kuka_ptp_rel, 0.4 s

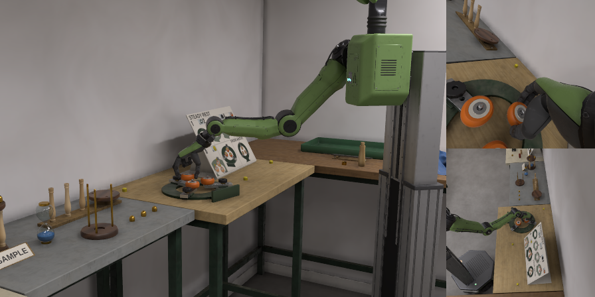R joints 35 10 59 -58 14, 673 -274 53, 0 0 -100, 96 -29 0, 47, tips 15 15 124, 23 77 125, 6 78 125, -10 43 56. Torso joints 853. Base. Camera 915 1727 537, -18 -97 -18, -98 19 1

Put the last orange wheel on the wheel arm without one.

PTP_REL {A1 0.03, A2 -0.17, A3 -1.99, A4 1.96, A5 -0.01}
GRIP(32.7)
